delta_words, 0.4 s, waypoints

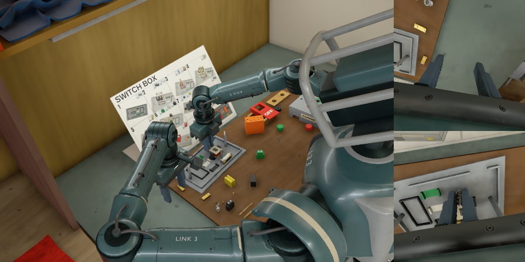R -67 913 990, 0 100 0, 66 0 75, 10. L -159 814 714, -1 100 0, -59 0 -81, 53. Base. Camera 957, -8 64 76, 99 12 0

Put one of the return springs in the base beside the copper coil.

R right 0 open 6 L close 30 B500500500
